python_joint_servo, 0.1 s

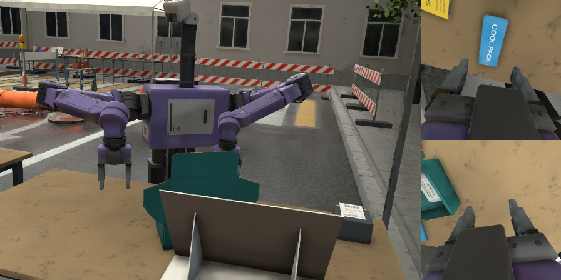R joints 133 72 48 113 -47 -103 76, 451 -343 957, 0 0 -100, -15 -99 0, 67. L joints 120 33 60 132 -57 -76 80, 328 80 898, 0 0 -100, -52 -86 0, 82. Torso joints 714. Base. Camera 1536 -476 1388, -90 36 -25, 36 93 6
right.servo_j([2.314, 1.262, 0.845, 1.975, -0.821, -1.792, 1.331])
right.gripper.move(0.067)
left.servo_j([2.094, 0.579, 1.045, 2.311, -0.998, -1.334, 1.402])
left.gripper.move(0.082)
torso.move(0.714)
base.move(0.000, 0.000, 0.000)

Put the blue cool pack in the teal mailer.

right.servo_j([2.311, 1.257, 0.845, 1.970, -0.820, -1.790, 1.331])
left.servo_j([2.013, 0.531, 0.994, 2.253, -1.111, -1.271, 1.391])
